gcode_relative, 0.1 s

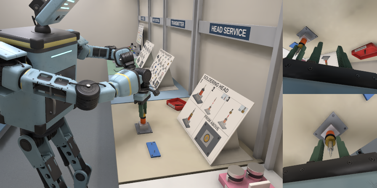R 489 75 91, 0 0 -100, -15 -99 0, 33. L 417 259 147, 38 -26 -89, 44 89 -7, 38. Base. Camera 741 -915 592, -24 90 -36, 97 24 -3

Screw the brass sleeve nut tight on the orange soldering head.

T1 G91 G1 X0.1 Y-0.6 Z-0.1 A0.0 B0.0 C11.8 S33.1
